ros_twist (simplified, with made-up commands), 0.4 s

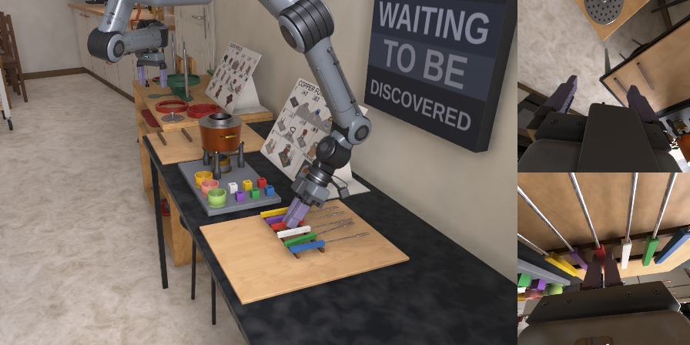R 71 -523 31, -53 11 -84, -20 -98 0, 10. L 100 430 196, 0 0 -100, 50 -87 0, 94. Base. Camera -572 -1331 633, 51 76 -41, 83 -56 1

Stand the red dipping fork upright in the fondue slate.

right_twist: {linear: {x: 0.029, y: 0.090, z: 0.099}, angular: {x: -0.10, y: -0.72, z: -0.04}}
right_gripper: {position: 0.006}
left_twist: {linear: {x: 0.000, y: 0.000, z: 0.000}, angular: {x: 0.00, y: 0.00, z: 0.00}}
left_gripper: {position: 0.094}
cmd_vel: {linear: {x: 0.000, y: 0.000}, angular: {z: 0.000}}
